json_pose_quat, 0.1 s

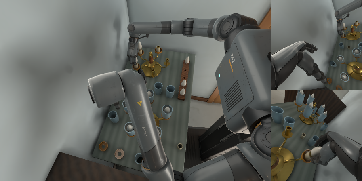R 534 -433 174, 0 -1 -100, 19 98 -1, 40, tips 16 19 124, 26 75 124, 6 75 124, -13 40 66. L 559 48 524, 0 -1 -100, -62 78 -1, 96, tips 17 13 122, 29 -106 123, 6 -107 125, -13 -40 67. Base. Camera 394 319 1018, 12 -51 -86, -99 -9 -8
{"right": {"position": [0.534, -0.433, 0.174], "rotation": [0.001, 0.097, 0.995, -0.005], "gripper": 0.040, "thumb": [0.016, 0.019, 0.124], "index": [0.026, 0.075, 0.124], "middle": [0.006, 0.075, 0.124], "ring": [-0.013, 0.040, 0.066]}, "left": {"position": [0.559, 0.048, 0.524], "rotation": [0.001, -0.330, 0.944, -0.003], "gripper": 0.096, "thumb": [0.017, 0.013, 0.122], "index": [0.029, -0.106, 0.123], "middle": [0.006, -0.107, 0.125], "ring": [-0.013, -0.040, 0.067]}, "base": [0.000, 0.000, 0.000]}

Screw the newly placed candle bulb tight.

{"right": {"position": [0.534, -0.434, 0.174], "rotation": [0.001, 0.114, 0.993, -0.005], "gripper": 0.018, "thumb": [0.016, 0.031, 0.124], "index": [0.025, 0.064, 0.124], "middle": [0.006, 0.063, 0.124]}}
